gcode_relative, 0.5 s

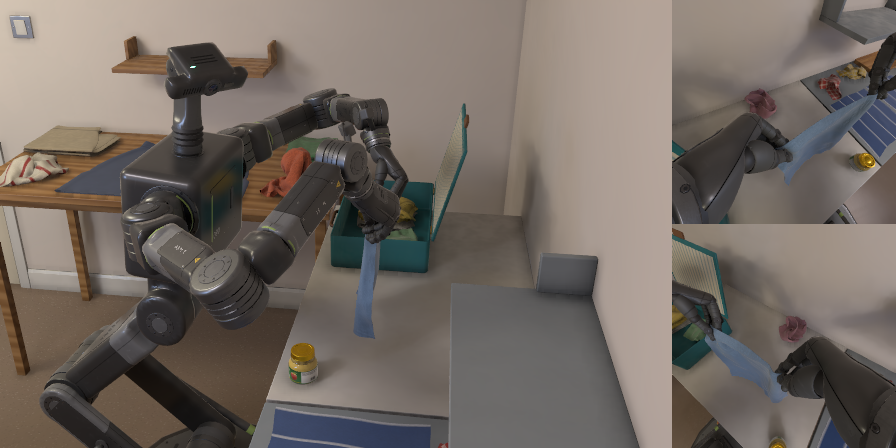R 426 -73 323, -33 40 -86, 92 33 -21, 0, tips 15 51 122, 22 57 127, 4 41 122, -12 47 122, -27 49 109. L 411 130 275, -28 -55 -79, -96 17 23, 0, tips 16 -46 125, 22 -56 127, 4 -46 125, -13 -47 121, -28 -49 110. Base. Camera 644 -1337 951, -20 88 -44, 98 22 0

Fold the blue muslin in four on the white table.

T1 G91 G1 X-6.8 Y19.8 Z-26.1 A-5.3 B-0.2 C-7.0 S0.4
T2 G91 G1 X-6.7 Y29.5 Z15.0 A10.9 B-0.6 C4.2 S0.2
